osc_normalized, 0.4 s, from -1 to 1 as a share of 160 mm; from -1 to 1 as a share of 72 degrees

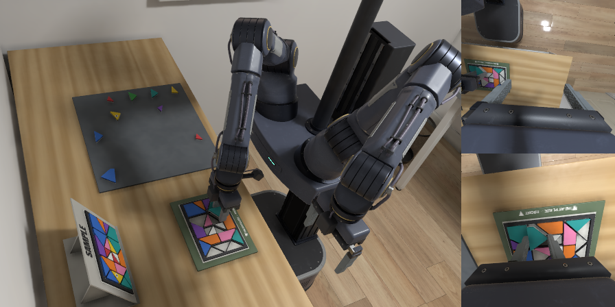R 407 170 37, 0 0 -100, 4 100 0, 38. L 330 462 272, 0 0 -100, 0 100 0, 110. Base. Camera 824 749 1000, -40 -57 -71, -89 42 16

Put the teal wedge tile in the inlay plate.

[-0.010, 0.014, -0.002, -0.001, 0.001, 0.009, 0.46, 0.000, 0.000, 0.000, 0.000, 0.000, 0.000, -1.00, 0.000, 0.000, 0.000]
